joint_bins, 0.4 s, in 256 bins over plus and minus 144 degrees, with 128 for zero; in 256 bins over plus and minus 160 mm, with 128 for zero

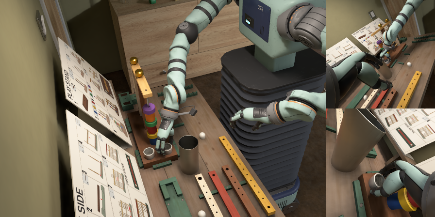R joints 75 -3 -85 45 59 -38 55, 519 188 44, 4 10 -99, 77 63 9, 37, tips 13 13 104, 18 63 106, 3 62 105. L joints -36 65 27 133 110 -52 -2, 295 332 203, 9 -34 -93, -86 44 -25, 51, tips 12 -7 105, 18 -71 105, 4 -71 105. Torso joints 307. Base. Camera 691 941 882, -18 -75 -64, -95 30 -9

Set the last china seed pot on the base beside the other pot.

129 130 129 132 128 125 130 169 128 124 128 128 134 128 128 134 128 128 128 128 128 128 128 128 163 128 128 128 128 128 128 128 128 128 128 128 128 128
